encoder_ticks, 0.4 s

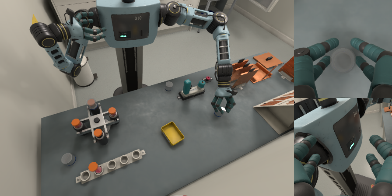R joints 19 29 23 138 -29 102 -94, 185 -169 1188, -51 85 -16, 84 45 -29, 85, tips 19 -51 131, 19 51 131, -19 51 131, -19 -51 131. L joints 60 80 -80 96 -117 29 -64, 579 435 866, 70 -5 -71, -7 -100 0, 17, tips 19 19 129, 19 -14 128, -19 -29 131, -19 29 131. Torso joints 670. Base. Camera 861 -94 1541, -55 15 -82, 22 98 4
2259,2376,2313,3616,1723,3210,975,85,19,-51,131,19,51,131,-19,51,131,-19,-51,131,2729,2953,1142,3137,715,2374,1324,17,19,19,129,19,-14,128,-19,-29,131,-19,29,131,670,0,0,2048

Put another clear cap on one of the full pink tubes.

2259,2376,2312,3616,1723,3210,975,85,19,-51,131,19,50,131,-19,50,131,-19,-50,131,2763,2955,1185,3291,657,2496,1407,17,19,19,129,19,-13,127,-19,-13,127,-19,13,127,670,0,0,2048
